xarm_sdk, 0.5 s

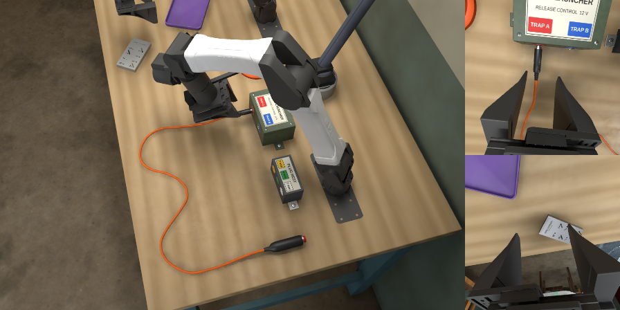R 400 -292 119, 3 4 -100, -1 100 4, 75. L 256 61 85, -32 1 -95, 10 99 -2, 45. Camera 432 705 1051, -12 -46 -88, -97 26 -1
right.set_servo_cartesian([399.6, -291.9, 118.7, 177.9, 1.8, -179.5])
right.set_gripper_position(850)
left.set_servo_cartesian([255.9, 61.0, 84.5, -178.6, -18.9, 173.6])
left.set_gripper_position(514)

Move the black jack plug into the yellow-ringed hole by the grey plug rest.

left.set_servo_cartesian([243.4, 53.8, 84.6, -179.8, -20.5, 175.7])
left.set_gripper_position(481)
